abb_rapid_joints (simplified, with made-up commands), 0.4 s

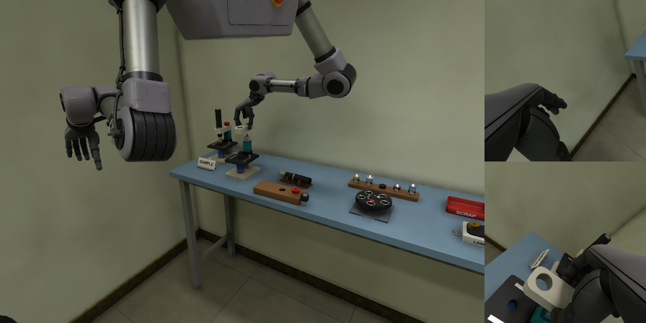R joints -31 25 124 17 -54 6, 325 -336 224, 0 0 -100, 99 15 0, 34, tips 15 23 124, 23 72 125, 5 72 125, -12 42 56, -28 40 51. L joints -28 16 130 13 -64 3, 330 301 256, 0 -1 -100, -99 14 -1, 96, tips 15 12 123, 26 -105 124, 5 -106 125, -16 -106 122, -40 -102 103. Torso joints 681. Base. Camera -570 547 561, 67 -64 -37, -70 -71 -4
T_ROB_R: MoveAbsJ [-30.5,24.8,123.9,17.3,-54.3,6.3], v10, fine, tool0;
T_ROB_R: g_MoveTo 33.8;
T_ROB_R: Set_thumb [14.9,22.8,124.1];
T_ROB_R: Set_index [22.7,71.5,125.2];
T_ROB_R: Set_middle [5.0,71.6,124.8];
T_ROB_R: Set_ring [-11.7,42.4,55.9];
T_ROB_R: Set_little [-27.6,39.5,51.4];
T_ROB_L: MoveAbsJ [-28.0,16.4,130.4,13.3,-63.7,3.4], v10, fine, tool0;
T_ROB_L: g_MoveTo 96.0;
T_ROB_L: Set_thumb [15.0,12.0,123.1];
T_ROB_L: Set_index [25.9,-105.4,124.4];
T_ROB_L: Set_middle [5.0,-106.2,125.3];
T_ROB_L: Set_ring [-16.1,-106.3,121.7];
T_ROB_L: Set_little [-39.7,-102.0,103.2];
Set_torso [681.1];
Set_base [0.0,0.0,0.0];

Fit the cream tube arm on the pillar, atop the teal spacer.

T_ROB_R: MoveAbsJ [-30.2,21.2,123.9,16.7,-55.2,3.2], v40, fine, tool0;
T_ROB_R: g_MoveTo 18.6;
T_ROB_R: Set_thumb [19.3,56.9,111.1];
T_ROB_R: Set_index [21.7,53.4,120.1];
T_ROB_R: Set_middle [5.0,54.7,118.8];
T_ROB_R: Set_ring [-11.6,42.4,55.8];
T_ROB_R: Set_little [-27.2,38.9,51.6];
T_ROB_L: MoveAbsJ [-28.0,16.6,130.4,13.4,-63.6,3.5], v10, fine, tool0;
Set_base [0.0,0.2,0.0];
